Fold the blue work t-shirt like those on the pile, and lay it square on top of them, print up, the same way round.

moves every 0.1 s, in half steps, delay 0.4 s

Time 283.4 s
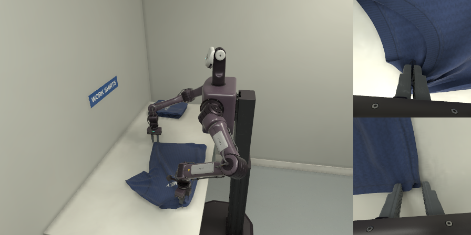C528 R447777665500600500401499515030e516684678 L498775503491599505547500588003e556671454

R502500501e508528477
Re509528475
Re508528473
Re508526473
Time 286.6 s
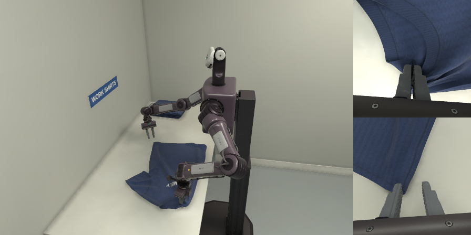C528 R440764659517592464409501458030e506690657 L498775503491599505547500588003e556671454

R501496487493486497500e487486490
R502496490495490498500e490486493
Re495492498
hold
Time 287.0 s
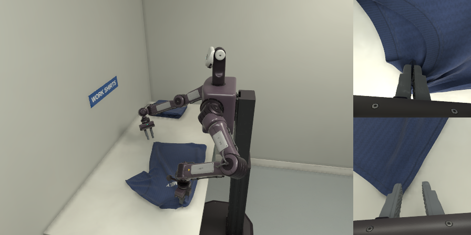C528 R440763656527587459416500446030e502683658 L498775503491599505547500588003e556671454

hold
hold
hold
hold
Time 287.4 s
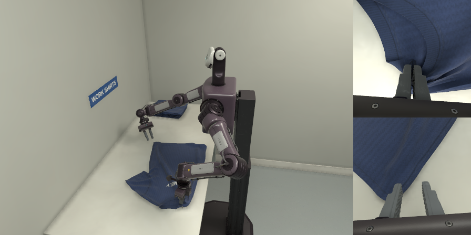C528 R439763654532585458420500440030e501681656 L498775503491599505547500588003e556671454

R507496499
hold
R506496501
hold
hold
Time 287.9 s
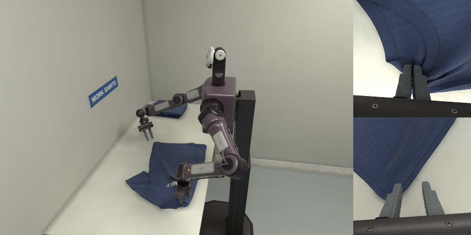C528 R439763654532585458420500440030e501681656 L498775503491599505547500588003e556671454

R506498496502502501510e505512494 L503498499500500500540
R507498494504506502500e510526487 L503498499500500500540
R507500494505508502500 L504498502500500500540
R507498494508508501500 L504498502500500500540
R508498492508508501500 L502500501500500500540
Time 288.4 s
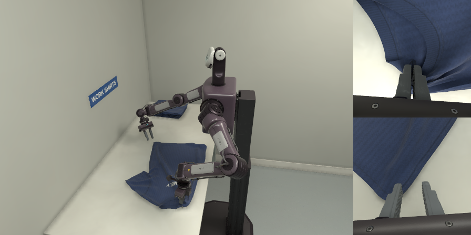C528 R439763654532585458420500440030e501681656 L498775503491599505547500588003e556671454

R508500492505510502500 L500496500500500500528
R507500494507510503500 L500482500498506499500
R508500492510510502500 L500466500498512499500e497494497
R508500492510512502500 L498456499498516499500e507502503
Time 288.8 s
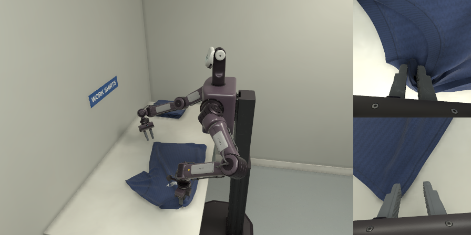C528 R440763653528587460417502444040e503687653 L498774503491599505547500588022e556671454

R508500492507512503500 L496452500498520499500e506510505
R508500492509512504500 L491458500498522499500e494514504
R508502492510512502500 L487470501499524497500e476508496
R506500492510512502500 L482478501499526497500e457496489
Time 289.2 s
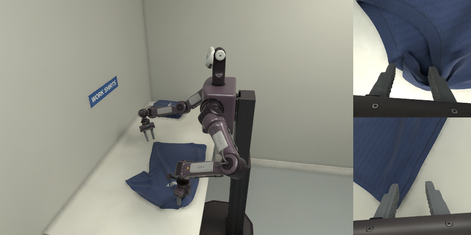C528 R441763651524590464413503451040e506694648 L497771503492600505551500586050e556670454

R506500492509514504500 L478480501498528499500
R508502492511514505500 L470482504496530498500
R508500492512514503500 L465484504496532498500
R505500494510514502500 L460486506498532499500
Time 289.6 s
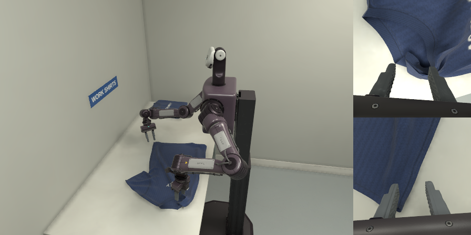C528 R442764649518593469409504459040e510699641 L495762503493600505564500577050e556672454

R506500492509514504500 L459488508499532497500
R507502494509512504500 L460490506497532497500
R507502494510512502500 L461492504496530498500e433484503
R507500494510512502500 L461494504498530499500
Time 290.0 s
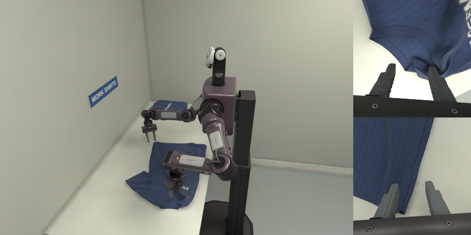C528 R443764647513596475405505470040e515704636 L488759503496600504580501560050e543669452

R508498492509512504500 L463496505498532499500
R508500492509512504500 L462498507497532501500e473538516
R507500494510512502500 L461500509499532502500e470532519
R506500496510512502500 L461500509498532499500e467532520
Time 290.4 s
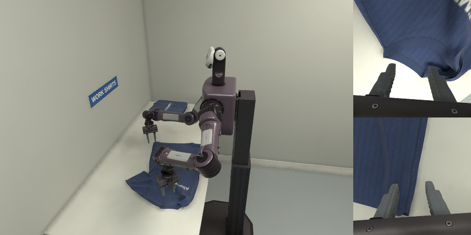C528 R443765646508598481402505480040e519707633 L479757505499600503592500539050e527664451

R507500494507512503500 L463502510498530499500e467528520
R507500494507510503500 L463502510497528501500e468522518
R507500494508510501500 L467502510497526501500e468516518
R506500496508510501500 L471502507497522501500e470512517
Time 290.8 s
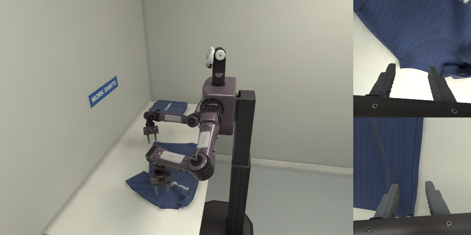C528 R444765644505599489401503490040e524710632 L470757506500600502599500515050e521670454

R506500496507508503500 L473504507499520502500e474508515
R505500498505508502500 L477504507500518500500e475506513
R505498498504506502500 L482502507500514500500e479506513
R505498498504504502500 L488502503499510502500e487506510
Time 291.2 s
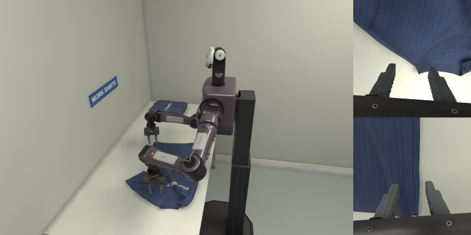C528 R445765642502600495400502498040e528713632 L461758508501600501600500493050e513675458

L497500501
hold
hold
L502498501
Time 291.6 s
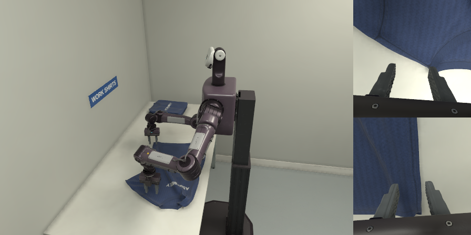C528 R446765641500600499400500504040e530714633 L455759509501600500598499479050e508676461

hold
hold
R498500504 L501498503
hold
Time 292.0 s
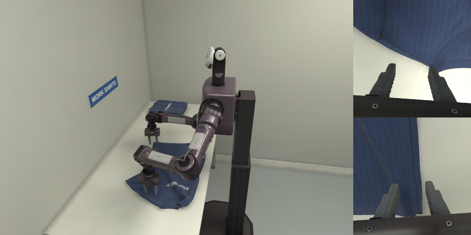C528 R446765641500600501400500505040e531714634 L455759509500600500597500477050e508676461

hold
L502498501
hold
hold
Re489494504
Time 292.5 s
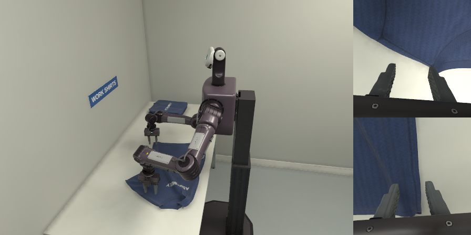C528 R445765642500600500400500505040e530714634 L455759509500600500597500477050e508676461

Re480490506
Re475486506
Re476486509
Re475484511
Re473484512
hold
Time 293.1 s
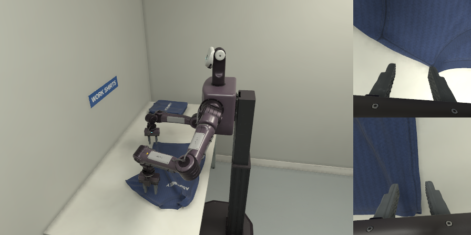C528 R446765642500600501400500505040e529713634 L455759509500600500597500477050e508676461

hold
hold
hold
hold
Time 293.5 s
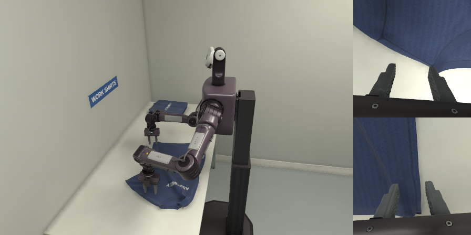C528 R445765641500600501400500505040e524711636 L454759509500600500597500477050e508676461

R496494498499498502500
R485486493500494504500
R476478489500490509500
R468470484501486512500
R460464478502482514500e477482523
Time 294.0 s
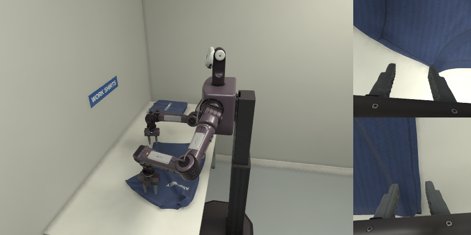C528 R445765641500600500400500505040e524710636 L454759509500600500597500477050e508676461

R456460472502476516500e474478528
R452456465501472518500e475478526
R452452461503470519500e473476525
R452450455503466519500e473472527
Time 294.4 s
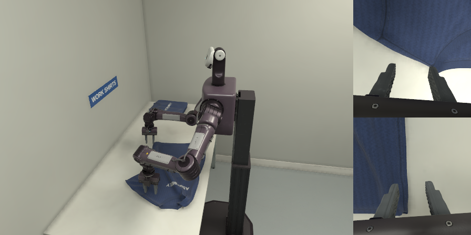C528 R439760638493600501400493496040e521709637 L454759509500600500597500477050e508676461

R458452451504462519500e472470529
R465458447505460518500e471468531
R473464447507458514500e471464531
R481472450508456512500e473460532
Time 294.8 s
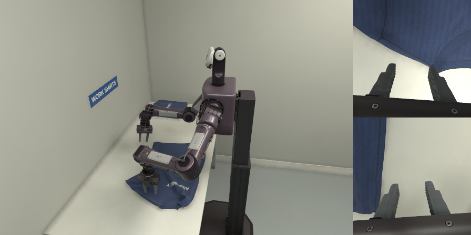C528 R427751630479598500406480474040e516705642 L454759509500600500597500477050e508676461

R489482456509456510500e475460532
R499492462508456506500e476458533
R510504472510456502500e479456532
R518514484511456500500e481456533
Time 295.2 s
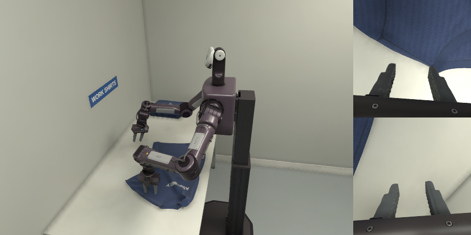C528 R419743618468595497421472445040e510698648 L454759509500600500597500477050e508676461

R523522497511458496500e482456531
R528528510511462494500e485456528
R534534522511466490500e488456527
R539536535510470487500e489456526
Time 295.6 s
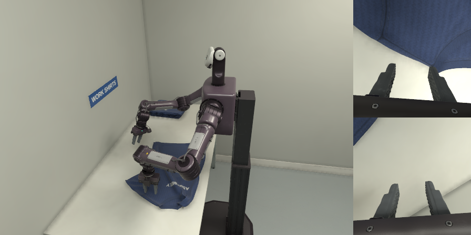C528 R419743610466594493446474420040e505689656 L454759509500600500597500477050e508676461

R541536545510472487500e493460525
R543534552508476486500e495462522
R543532556507480484500e495464517
R541528560507484484500e495468515
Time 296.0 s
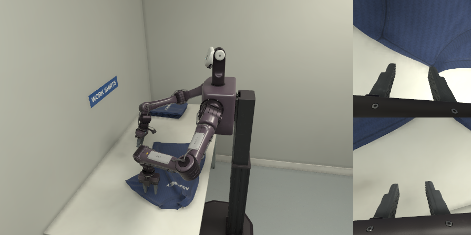C528 R426750613474596493469485406040e503680663 L454759509500600500597500477050e508676461

R539522559507486485500e498472514
R537518554506488487500e499474513
R534514550505492489500e498476510
R531512544503494488500e498484505
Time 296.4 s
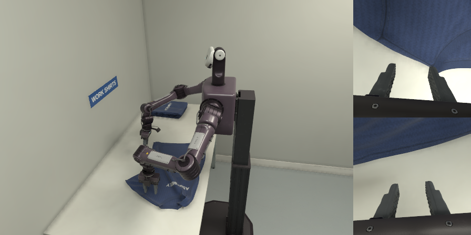C528 R434758624486599496485494401040e502671669 L454759509500600500597500477050e508676461

R524508535502496490500e499490502
R518504523502496495500e496492498
R511502516502498496500e497494497
R508500508
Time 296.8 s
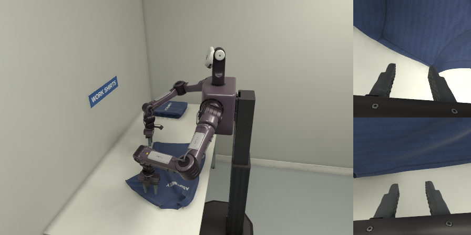C528 R442762636496600499493499400040e503665673 L454759509500600500597500477050e508676461

hold
hold
hold
R502506501 L503506503
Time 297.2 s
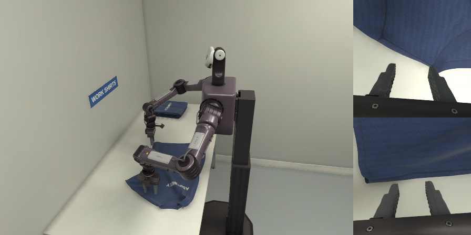C528 R445763640500600500495500400040e503663675 L454759509500600500597500477050e508676461

R503512499 L505516504e491502505
R503518499 L506522505e489500506
R503520499 L504524506e489500506
R503524499499502502500 L504528506e488502508
R503524499 L506530507e491508509
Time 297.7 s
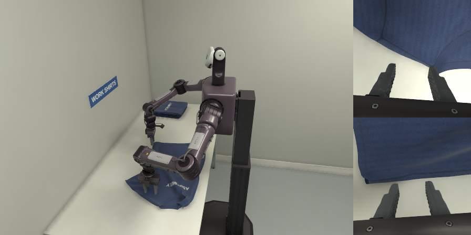C528 R445764640500600500495500400040e503663674 L455761509500600500597500477050e508676461

R503524499 L506530507500500500500
R501524498 L508532506
R503524499 L506530507
R503520499500502500500 L504526506
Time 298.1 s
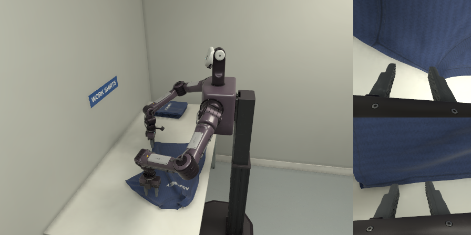C528 R445769640500600500494500400040e502666673 L455767510500600500597500477050e506675462

R503518499 L504522506
R503516499 L506520505
R503514499 L505516502
R502512501 L504512502
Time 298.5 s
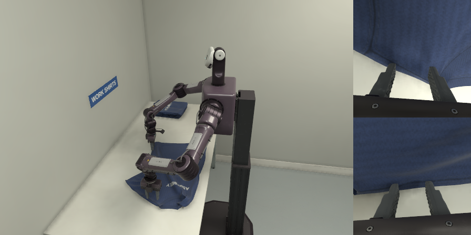C528 R444774639500600500494500400040e502669671 L456774511500600500597500477050e506678463

L502506501
R504502502
hold
hold
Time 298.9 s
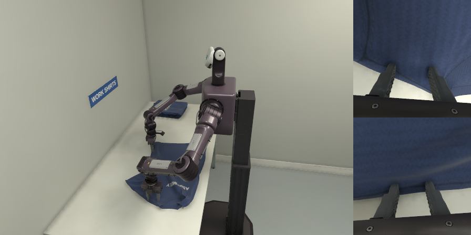C528 R444778639500600500493500400040e502671669 L456778512500600500597500477050e506680464

R502500501500500500497 L502502501500500500497
R502500501500500500496 L502500501500500500508
R504500502500500500508
R504500502500500500497 L502502501500500500497
R502500501500500500497
hold
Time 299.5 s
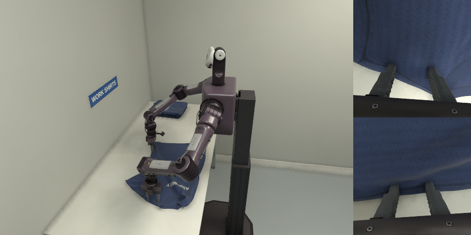C528 R444779639500600500493500400040e501671668 L456779512500600500597500477050e506681465

L502500501500500500497
hold
R504500502500500500497 L502502501500500500497
hold
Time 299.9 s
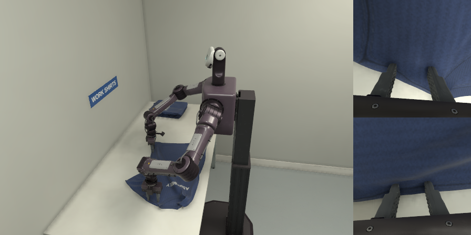C528 R444779639500600500493500400038e501671668 L456779512500600500597500477044e506681465

R501500503500500500497 L502500501499500502497
hold
R502500501500500500497 L502502501500500500497
hold
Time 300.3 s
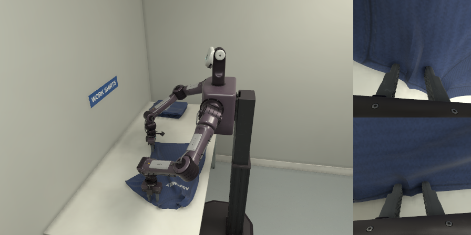C528 R444779639500600500493500400030e501671668 L456779512500600500597500477038e506681465

R502500501499500502497 L502500501500500500497
hold
R504500502500500500497 L502502501500500500497
hold
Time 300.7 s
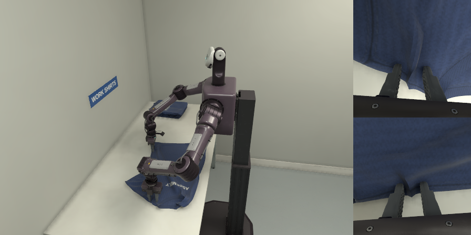C528 R444779639501600500493500400025e501671668 L456779512500600500597500477032e506681465

R502500501500500500497 L502500501500500500497
hold
R502500501500500500497 L504502502500500500497
hold
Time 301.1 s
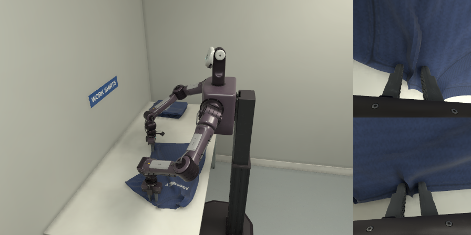C528 R444779639500600500493500400019e502671668 L456779512500600500597500477027e506681465

R502500501500500500497 L504500502498500499497
hold
R503502503500500500497 L502502501500500500497
hold
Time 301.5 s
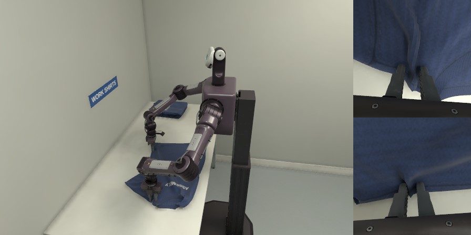C528 R444779639500600500493500400013e501671668 L456779512500600500597500478021e506681465

L502502501500500500497
hold
L502502501500500500497
hold
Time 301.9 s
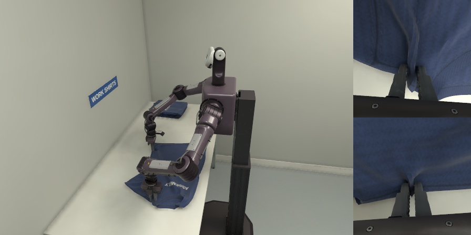C528 R444779639501600500493500400008e501671668 L456779512500600500597500478015e506681465

L504502502499500502497
hold
hold
hold
